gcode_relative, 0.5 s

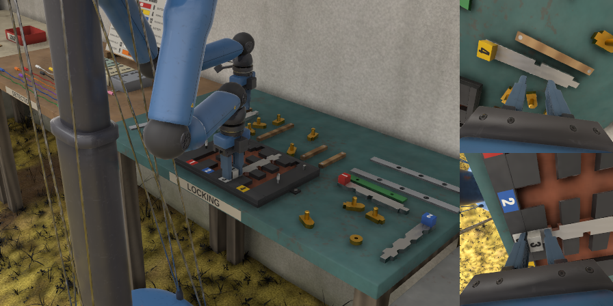R 223 -161 36, 2 0 -100, 100 -1 2, 31. L 541 125 57, 0 0 -100, 97 25 0, 37. Base. Camera -714 -1145 769, 61 65 -44, 73 -69 0

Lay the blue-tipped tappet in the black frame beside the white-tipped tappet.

T1 G91 G1 X29.1 Y-26.6 Z40.6 A0.0 B0.0 C0.0 S37.8
